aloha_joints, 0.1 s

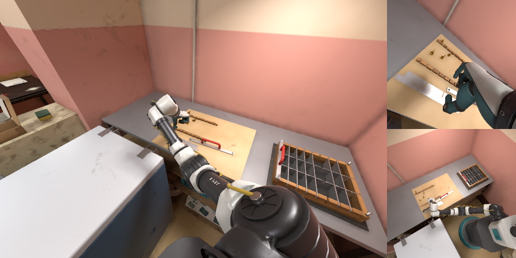R joints 44 18 71 -20 -98 58, 563 -466 128, -1 1 -100, 27 -96 -1, 31, tips 16 15 107, 16 79 108, 6 43 74, -10 40 66, -21 39 60. Torso joints 358. Base. Head -45 38. Camera 68 -65 630, 53 -56 -64, -71 -70 2
[0.773, 0.306, 1.242, -0.350, -1.702, 1.019, 0.32, 0.016, 0.015, 0.107, 0.016, 0.079, 0.108, 0.006, 0.043, 0.074, -0.010, 0.040, 0.066, -0.021, 0.039, 0.060, 0.358, 0.000, 0.000, 0.000, -0.794, 0.665]

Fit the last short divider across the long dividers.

[0.734, 0.288, 1.182, -0.369, -1.626, 1.091, 0.32, 0.016, 0.015, 0.107, 0.016, 0.079, 0.108, 0.006, 0.043, 0.074, -0.010, 0.040, 0.066, -0.021, 0.039, 0.060, 0.358, 0.000, 0.000, 0.000, -0.793, 0.665]
